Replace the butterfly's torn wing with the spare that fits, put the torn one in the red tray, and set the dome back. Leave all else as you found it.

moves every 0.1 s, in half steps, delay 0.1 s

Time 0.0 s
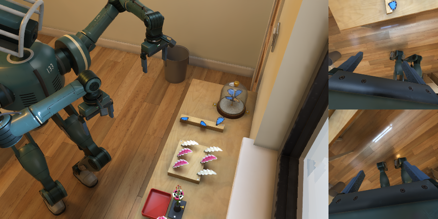C546 R440726446500600500432500427110e379686404 L492714522499600500433499426110e451669585

hold
B501501501
B503504503
B507508506
B510512509
B514516512
B517520514
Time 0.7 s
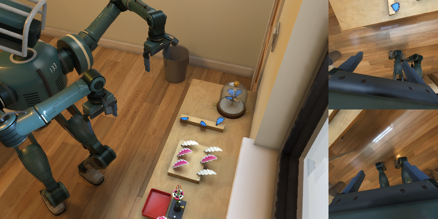C546 R446726448500600500433500425110e388686406 L496714526499600500434500425110e455669588

B520524516
B522527519
B524530522
B526532523
B528534525
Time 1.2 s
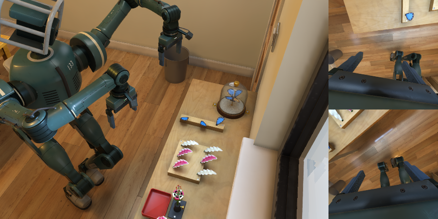C546 R468726457500600500439500421110e414686412 L513714538499600500440500420110e468669598

B530536526
B531538527
B532539528
B532540529
B532540529
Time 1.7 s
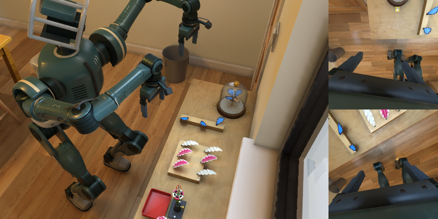C546 R498726473500600500447500415110e450686423 L534714558499600500448499415110e484669614

B532540528
B532539528
B531538527
B529536526
B528534525
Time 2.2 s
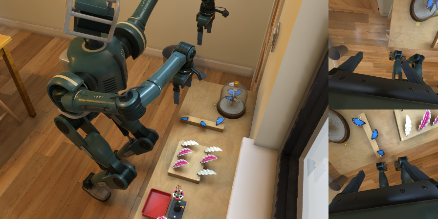C546 R527726493500600500456500410110e484686438 L554714581499600500457499410110e498669631

B526531523
B524529520
B521526518
B518522516
B515518514
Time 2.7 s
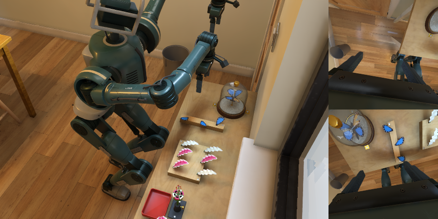C546 R548726510500600500463500407110e508686450 L568714600499600500464499407110e508669644

B513515511
B510511508
B506507505
hold
hold
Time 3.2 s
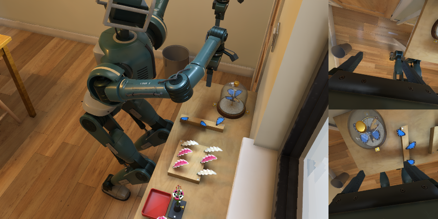C546 R556726517500600500466500406110e516686455 L573714608499600500467499405110e511669649

hold
hold
hold
R530494497499500494460
R563488494495500485460
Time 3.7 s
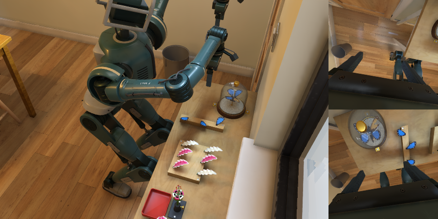C546 R556726517500600500466500406109e516685456 L573714608499600500467499406110e511669649

R589482491492498479460
R604482491491498473460
R600500490491500471466
R581522490491500473500
R551542495494498479500
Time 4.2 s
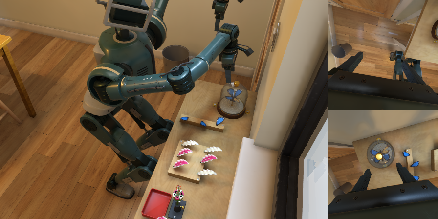C546 R580724514521598492467500406064e518684465 L573714608499600500467499406110e511669649

R524550498497498486500
R510546499
R504534498498500498500
R500518500
hold
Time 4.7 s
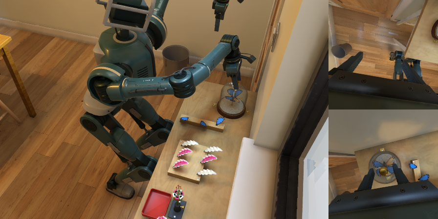C546 R585734513529595490467500405052e519689463 L573714608499600500467499406110e511669649

hold
hold
R498498500500500500460
R498496500500500500460
R498496500500500500460
R498498500500500500460
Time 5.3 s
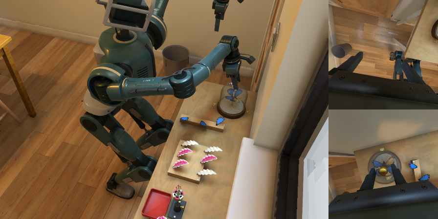C546 R585734513529595490467500405035e519688463 L573714608499600500467499406110e511669649

hold
hold
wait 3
R500496500
R500480500
R500460500
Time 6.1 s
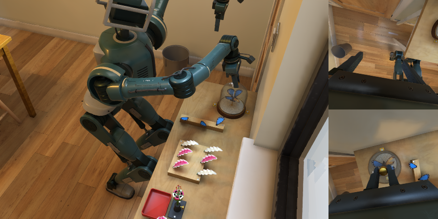C546 R584733513529595490467500405023e519688463 L573714608499600500467499406110e511669649

R500440502
R500422502
R498406502
R491402507
R467426529
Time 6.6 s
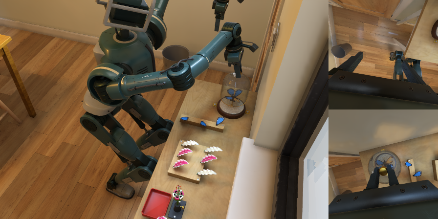C546 R584714514529595490467500405023e516678469 L573714608499600500467499406110e511669649

R440458556
R425482569
R420494574
R420502574
R422508570
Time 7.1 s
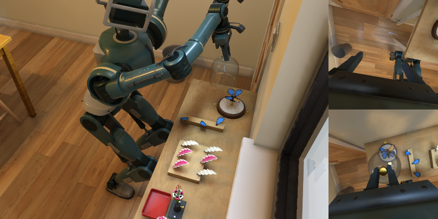C546 R567706530529595490468500405023e514672474 L573714608499600500467499406110e511669649

R434528560
R451550545
R473568525
R489574509
R498572500
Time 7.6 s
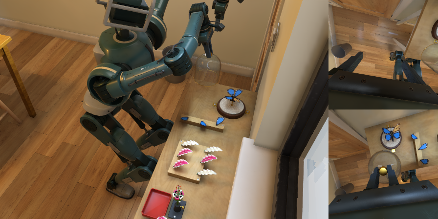C546 R554718542529595490467500405023e516676477 L573714608499600500467499406110e511669649

R500564498
R500556500
R500548500
R500540500
R500532500
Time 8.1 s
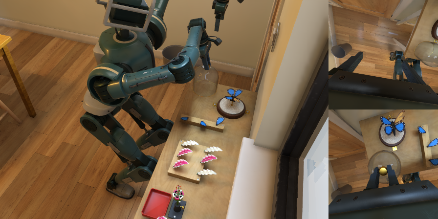C546 R554734542529595490467500405023e519682475 L573714608499600500467499406110e511669649

R500524500
R500516500
R500508500
hold
hold
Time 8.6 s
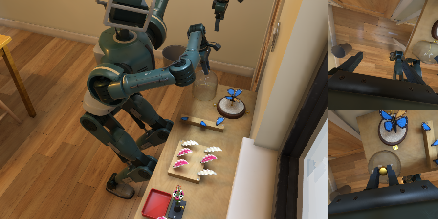C546 R554738542529595490468500405023e519684475 L573714608499600500467499406110e511669649

R500504500500500500515
hold
hold
hold
R500484500
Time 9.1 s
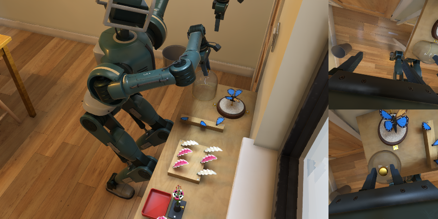C546 R554739542529595490468500405038e519684475 L573714608499600500467499406110e511669649

R500460498500502500500
R509450487502510502500
R525462468503518506500
R537482458505524509500
R539498454505526511500
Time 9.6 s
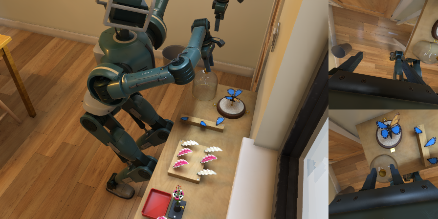C546 R559730536524596489457501410038e518681473 L573714608499600500467499406110e511669649

R539508454505528511500
R537510456505528509500
R534510459505528507500
R534510461505528507500
R532510461505526509500
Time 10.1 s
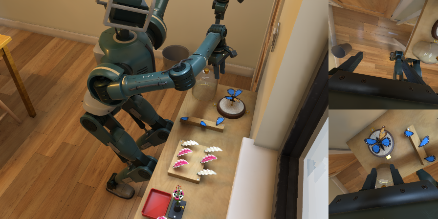C546 R568732525513598489435500424038e519685469 L573714608499600500467499406110e511669649

R534510461507526509500
R534508461507528507500
R534508461508528505500
R536512460508526505500
R538516460508526505500
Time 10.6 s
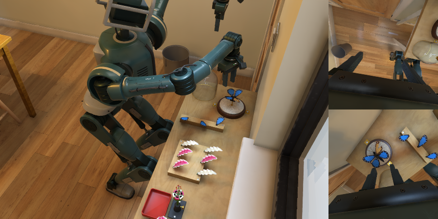C546 R577735514505600494418500443038e520689467 L573714608499600500467499406110e511669649

R536526461508526505500
R534536463508526505500
R530540467508520503500
R523536476504512500500
R513526487502506500500
